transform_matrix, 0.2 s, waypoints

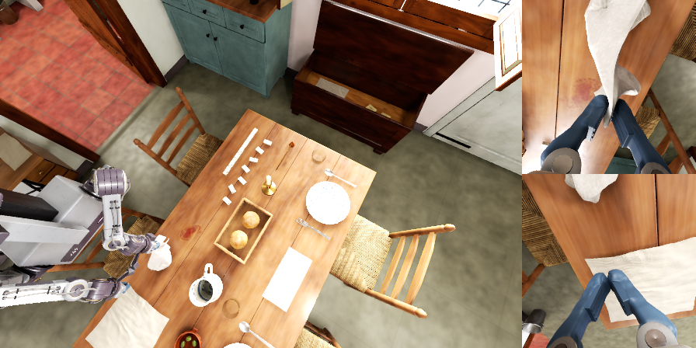R 314 -106 921, 0 -9 -100, 100 0 0, 0. L 313 93 920, 0 5 -100, -100 0 0, 2. Base. Camera 776 336 1927, -21 27 -94, 85 52 -5
right matrix: 0.003 1.000 -0.001 0.314 0.996 -0.003 -0.091 -0.106 -0.091 -0.001 -0.996 0.921; gripper: 0.000
left matrix: 0.001 -1.000 0.004 0.313 -0.999 -0.001 0.052 0.093 -0.052 -0.004 -0.999 0.920; gripper: 0.002
base: 0.000 0.000 0.000

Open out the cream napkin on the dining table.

right matrix: 0.003 1.000 0.004 0.316 0.999 -0.003 -0.044 -0.104 -0.044 0.005 -0.999 0.921; gripper: 0.015
left matrix: 0.002 -1.000 0.005 0.315 -0.999 -0.001 0.051 0.093 -0.051 -0.005 -0.999 0.926; gripper: 0.000
